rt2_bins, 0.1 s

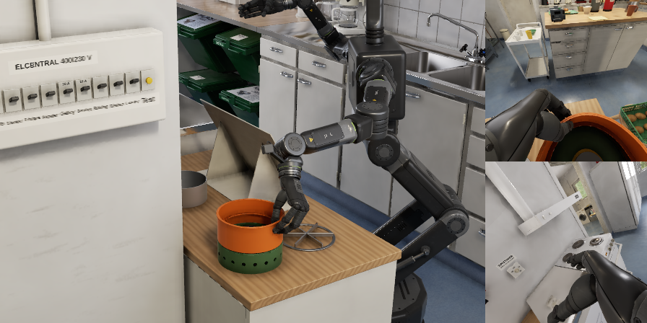R 447 -347 1264, 60 73 -33, 78 -62 5, 96, tips 15 -12 123, 21 106 124, 4 106 125, -13 107 122, -28 104 102. L 366 860 921, 47 25 -84, 65 -75 14, 0, tips 15 -40 124, 22 -52 125, 4 -51 124, -12 -46 120, -28 -49 109. Base. Camera 417 2567 1782, 2 -93 -37, -100 -2 1

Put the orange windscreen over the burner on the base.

0 128 128 128 128 128 128 0 128 128 128 128 128 128 128 128 128 128 128 128 128 128 128 132 131 128 127 128 115 255 128 128 128 128 128 128 128 128 128 128 128 128 128 128 128 128 128 128
